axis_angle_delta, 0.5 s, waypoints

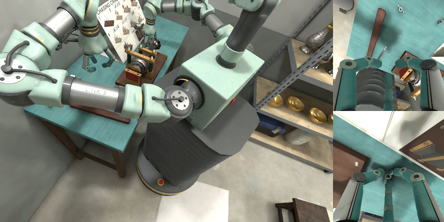R 621 -249 815, 0 0 -100, 41 -91 1, 24, tips 0 -19 147, 17 10 147, -18 11 147. L 405 248 1028, 0 0 -100, 99 -13 0, 32, tips 0 25 132, 21 -12 133, -21 -12 133. Base. Camera -83 478 1522, 27 -50 -83, -71 -68 18

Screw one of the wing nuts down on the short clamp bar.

right position: 0.0 0.0 0.0; gripper: 0.0; thumb: 0.0 0.4 -0.1; index: -0.4 -0.3 -0.1; middle: 1.0 -0.6 -0.1
left position: 0.0 0.0 0.0; gripper: 3.2; thumb: 0.0 0.0 0.0; index: 0.0 0.0 0.0; middle: 0.0 0.0 0.0
base: 0.0 0.0 0.0
